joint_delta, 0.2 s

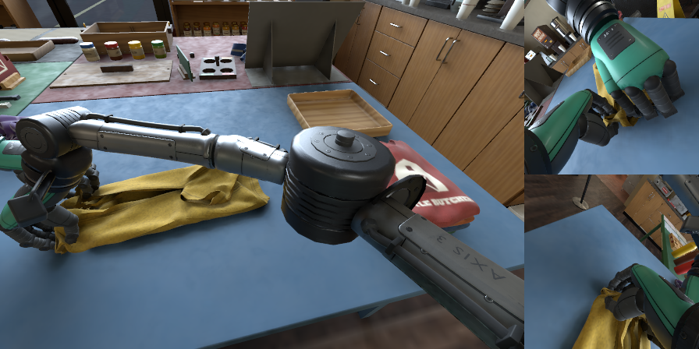R joints 98 -19 -87 57 98 -60 -30, 429 302 14, 1 -4 -100, -19 98 -4, 6, tips 16 41 121, 21 60 124, 4 64 124, -13 64 122, -28 65 109. L joints 84 73 -71 85 127 -73 -75, 530 325 16, 1 -14 -99, -19 97 -14, 7, tips 16 -41 121, 21 -61 124, 4 -64 124, -13 -63 122, -27 -65 109. Torso joints 141. Base. Head -6 30. Camera 205 -9 377, 70 -9 -71, -10 -99 3

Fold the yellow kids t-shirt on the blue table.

R500505500506499500502494t500505499i500497499m500497500r500497500l500497500 L500499500501499501502493t500495498i500505498m500503499r500503500l500502500 B500500500
